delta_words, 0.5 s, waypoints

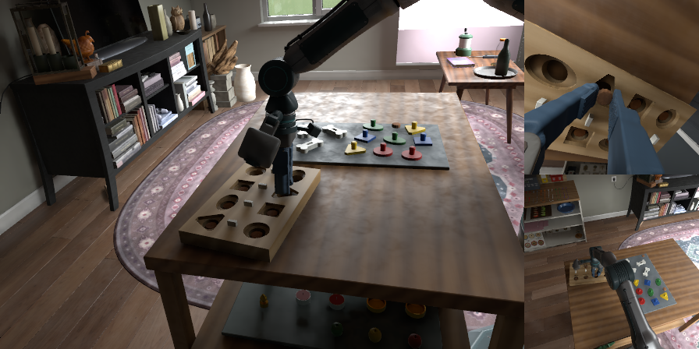R 7 476 815, -4 99 -13, -22 -14 -96, 22. Base. Camera 529, -4 47 88, 100 8 0

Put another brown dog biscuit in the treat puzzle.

R right 2 down 1 away 3 close 2 B500500500
